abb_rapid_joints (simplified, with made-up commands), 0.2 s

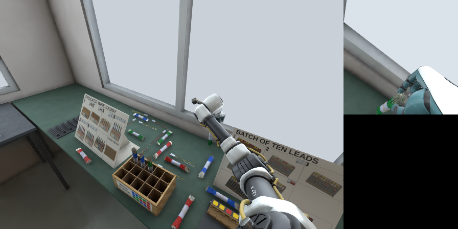R joints 25 53 75 16 -85 60, 438 -682 952, 0 -1 -100, 27 -96 1, 11, tips 15 28 124, 16 64 125, 7 44 69, -10 41 62, -21 40 56. Torso joints 345. Base. Head -40 32. Camera 79 -64 1466, 63 -55 -55, -64 -76 2
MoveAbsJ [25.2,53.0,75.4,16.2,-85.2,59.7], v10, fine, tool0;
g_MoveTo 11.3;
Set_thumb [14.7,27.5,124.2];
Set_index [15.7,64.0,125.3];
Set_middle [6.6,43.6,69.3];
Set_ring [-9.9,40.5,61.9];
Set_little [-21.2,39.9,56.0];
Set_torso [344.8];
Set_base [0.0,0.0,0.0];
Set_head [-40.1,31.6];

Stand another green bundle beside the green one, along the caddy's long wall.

g_MoveTo 0.0;
Set_thumb [15.1,32.5,123.5];
Set_index [15.4,60.2,124.0];
Set_middle [6.6,43.6,69.2];
Set_ring [-10.0,40.0,62.6];
Set_little [-20.9,39.9,56.0];
Set_base [0.0,-0.1,0.0];
Set_head [-40.0,31.6];
